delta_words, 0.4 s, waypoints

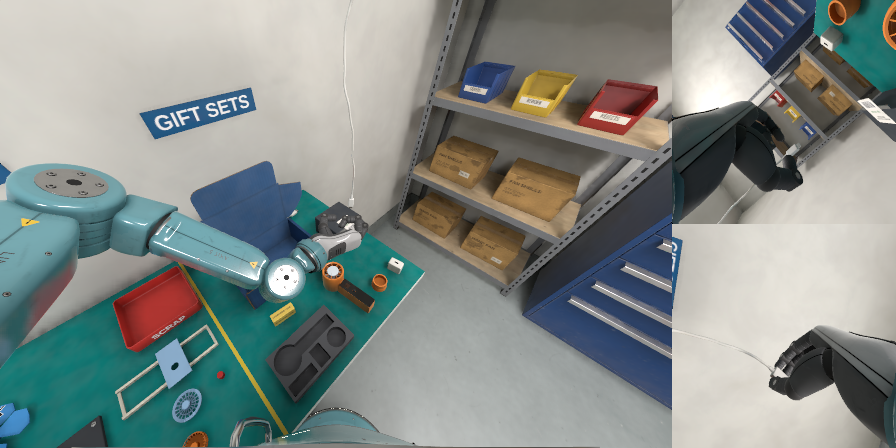R 57 -203 446, 2 32 95, -91 -38 14, 12, tips 16 34 124, 21 60 125, 4 60 125. L 18 363 384, 3 3 100, -100 -5 4, 16, tips 17 -24 106, 18 -65 107, 6 -44 73. Base. Head 0 46. Camera 607, 0 72 70, 100 0 0

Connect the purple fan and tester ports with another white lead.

R right 0 close 12t501516494i500491497m500493497 L right 2 up 1 away 4 cw 1 close 1t500498500i499497501m500500502 B500500500 E500499
